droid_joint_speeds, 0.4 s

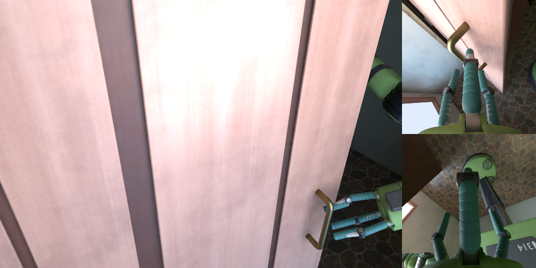R joints 107 14 -83 112 -70 93 -80, 334 20 1209, 0 0 -100, 0 -100 0, 102. L joints -7 69 24 51 129 -82 -87, 430 589 1106, 72 -54 -42, -60 -80 0, 48. Torso joints 861. Camera 922 849 1660, -46 -68 -56, -82 57 -2

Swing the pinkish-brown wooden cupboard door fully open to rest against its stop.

[0.00, 0.00, 0.00, -0.01, 0.00, 0.00, -0.01, 0.00, -0.21, 0.17, 0.39, -0.47, -0.01, -0.46, -0.16, 0.02, 0.000]
